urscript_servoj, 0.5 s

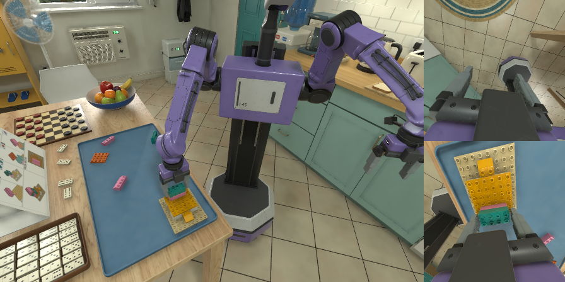R joints 139 -7 -7 101 28 -47 -42, 512 -260 78, 0 0 -100, 66 -75 0, 70. L joints 156 -12 -36 106 46 -73 -23, 442 407 241, 0 0 -100, 0 -100 0, 94. Torso joints 663. Base. Camera 1012 -57 720, -78 -12 -62, -18 98 3
servoj([2.4212, -0.1247, -0.1273, 1.7560, 0.4886, -0.8116, -0.7366]) # right
rq_move(64) # right
servoj([2.7244, -0.2023, -0.6247, 1.8564, 0.8080, -1.2794, -0.3988]) # left
rq_move(0) # left
set_torso([0.663])
set_base([0.000, 0.000, 0.0000])

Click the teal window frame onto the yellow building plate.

servoj([2.5538, -0.1396, -0.2002, 1.9076, 0.5652, -0.8192, -0.6453]) # right
rq_move(34) # right
servoj([2.7246, -0.2036, -0.6238, 1.8581, 0.8083, -1.2779, -0.3990]) # left
set_base([0.000, 0.000, -0.0005])
